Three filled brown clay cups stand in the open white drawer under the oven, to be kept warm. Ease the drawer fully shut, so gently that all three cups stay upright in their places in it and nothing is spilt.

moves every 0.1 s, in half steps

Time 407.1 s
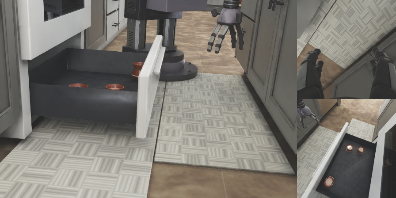C520 R577571595500600500577500564126t518426647i518574647m482574647r482426647e572510620

hold
R495500504499504502500
R484500511498510507500
R471500521497520511500
R458498529496528516500
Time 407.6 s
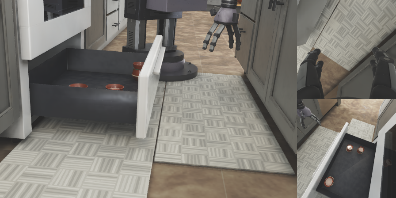C520 R572571598494600499583506556126t518426647i518574647m482574647r482426647e571510623

R448496538493534519500
R440494546492538523500
R438492551492540523500
R437490555492542523500
R436486560493542525500
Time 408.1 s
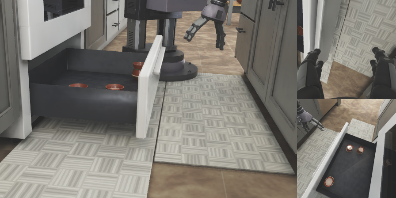C520 R556569611473596498594527522126t518426647i518574647m482574647r482426647e568510636

R439484563494542524500
R447486561494538523500
R455486554495532518500
R468488540496522514500
R479492527498516509500
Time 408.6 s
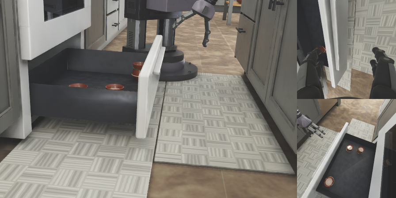C520 R543565625458591503590542494126t518426647i518574647m482574647r482426647e565510648

R490496515500510506500
R495498505
hold
hold
hold
R500504500
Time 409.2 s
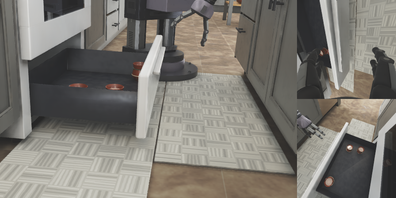C520 R542565627456590504589544492126t518426647i518574647m482574647r482426647e565510649

R500512500e500510500
R500522500e500522500
R502532499e500532500
R502542499e498540501
R500550500e496544501
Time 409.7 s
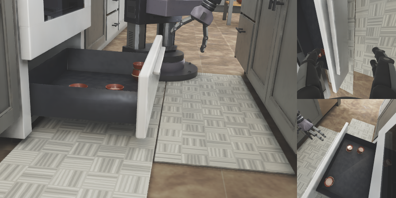C520 R543573627456590504590544492126t518426647i518574647m482574647r482426647e565516649

R500560500e492546502
R500558500e492546502
R500558500e496546501
R500556500e498546501
R500554500e498546501
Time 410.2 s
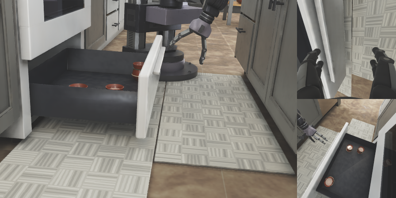C520 R543586627458591504590542492126t518426647i518574647m482574647r482426647e564529649

R500556500e498546501
R500556500e498546501
R500556500e498546501
R500554500e498544501
R500556500e498546501
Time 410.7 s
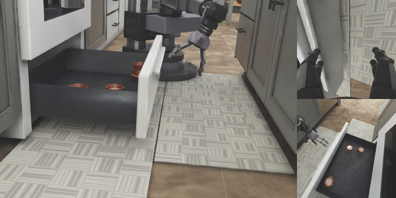C520 R543598627458591504590542492126t518426647i518574647m482574647r482426647e564541649

R500554500e498544501
R500554500e498546501
R500556500e498546501
R500556500e498546501
R500554500e498544501
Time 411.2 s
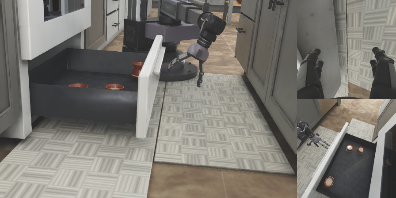C520 R543611627458591504590542492126t518426647i518574647m482574647r482426647e564554649

R500552500e500544500
R500546500e502544501
R500538500e504540501
R500524500e502526501
hold
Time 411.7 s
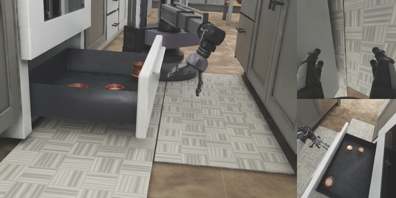C520 R542620627456590504589544492126t518426647i518574647m482574647r482426647e565564649

hold
hold
hold
R490500501
R478500502
R466500504
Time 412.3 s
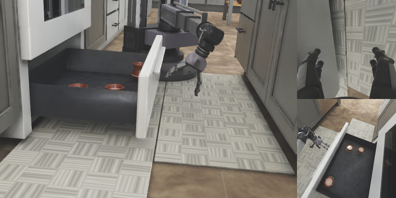C520 R540620627456590504589544492126t518426647i518574647m482574647r482426647e563564649

R461500503
R461500503
R465500502
R471500502
R480500502
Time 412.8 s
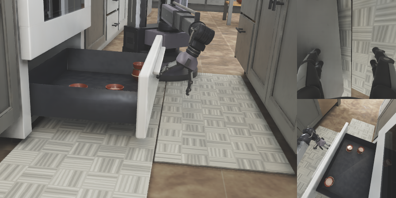C520 R531620627456590504589544492126t518426647i518574647m482574647r482426647e555564650

R480500502
R476500503
R464500504
R451502504t500493498r500493498
R437504505t500491497r500491497
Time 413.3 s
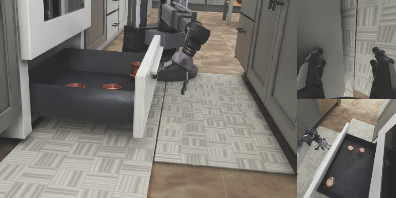C520 R525619628455589504589545492125t518432649i518574647m482574647r482433649e551564650

R425504507t500490496r500489496
R417502507t500489496r500488495
R409502509499500498500t500488496r500487495
R407502508t500488495r500487494
R405502508t500487495r500486494
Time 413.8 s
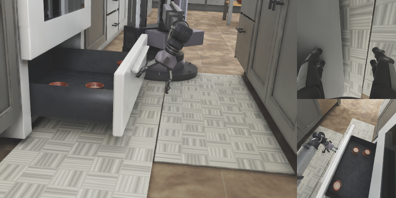C520 R507620630456590504589544492126t518430648i518574647m482574647r482430648e534564652

R405500508t500487495r500486494
R405500508t500487495r500486494
R407500508t500487494r500486494
R407498508t500487494
R405498510t500487494r500486494
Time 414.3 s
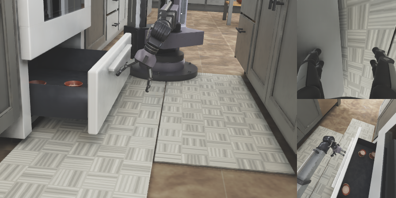C520 R485620632457590504590543492126t518428647i518574647m482574647r482428647e515564654

R405498508t500487494
R405498508r500486493
R407498508t500487494
R407498510r500486493
R405498508
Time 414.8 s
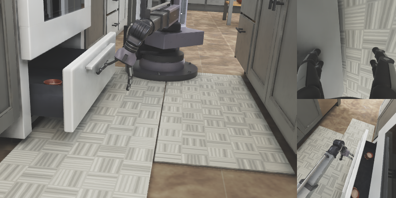C520 R464620634457590504590543492126t518426647i518574647m482574647r482427647e496564656

R405498510
R407498510
R411498509
R417498507
R429498508
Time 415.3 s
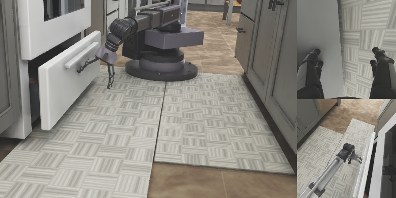C520 R443620635457590504590543492126t518426647i518574647m482574647r482426647e478564657

R441498506t501488494r500487493
R455498504
R464498504
R470498504
R474498503r500488495
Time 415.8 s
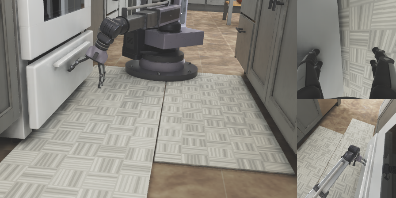C520 R434620636457590504590543492126t518424646i518574647m482574647r482424645e470564657

R476498503
R480498502t500492497r500491497
R486498502t500495498r500493497
Rt500495498r500493497
R488500501t500495498r500493496
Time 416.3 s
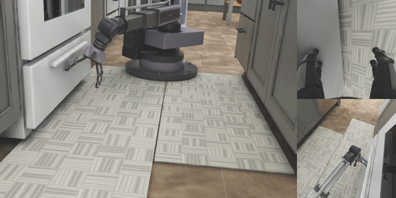C520 R432619637456590504589544492126t519423645i518574647m482574647r482423646e468564658

Rt500495498r500493496
R490502501t500495498r500493496
R504502499r500493496
R524502497t500495498
R553502495t499497499r500496498
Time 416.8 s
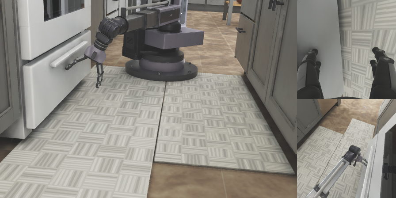C520 R433619637456590504589544492126t519420644i518574647m482574647r482419643e470564657

R581502494t500504501r500505502
R597500491t500506502r500507503
R602500492t500505502
R596500494t500503501r500503502
R581500494r500502501
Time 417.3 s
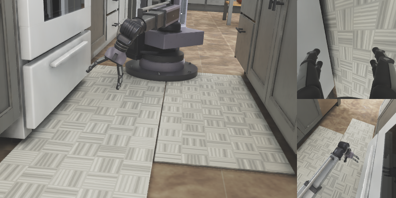C520 R457619634456590504589544492126t519425646i518574647m482574647r482425646e491564656

R559500494
R538502495
R516500499
R508500500
R502500499
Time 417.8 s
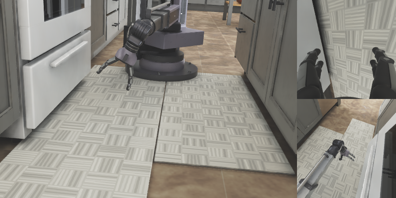C520 R466619634456590504589544492126t519426646i518574647m482574647r482426647e499564656

hold
hold
hold
hold
hold
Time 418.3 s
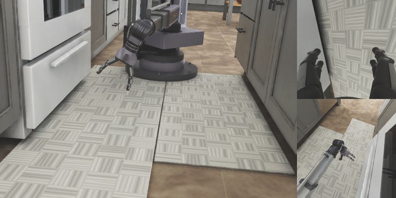C520 R466620634456590504589544492126t519426646i518574647m482574647r482426647e498564655

hold
hold
hold
hold
hold
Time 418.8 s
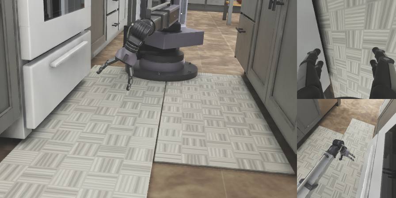C520 R466620634456590504589544492126t519426646i518574647m482574647r482426647e498564655

hold
hold
hold
hold
hold
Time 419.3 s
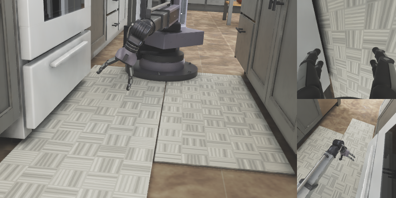C520 R466620634456590504589544492126t519426646i518574647m482574647r482426647e498564655

done
